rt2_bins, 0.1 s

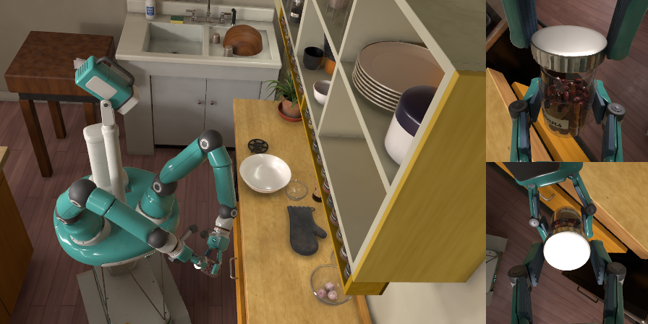R 462 187 156, 15 61 -77, 91 23 35, 54. L 474 227 99, 56 -58 -59, -82 -36 -44, 54. Camera 1314 -213 1585, -61 39 -69, 45 89 10

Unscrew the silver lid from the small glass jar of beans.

0 127 123 135 128 128 128 135 125 135 127 126 126 132 138
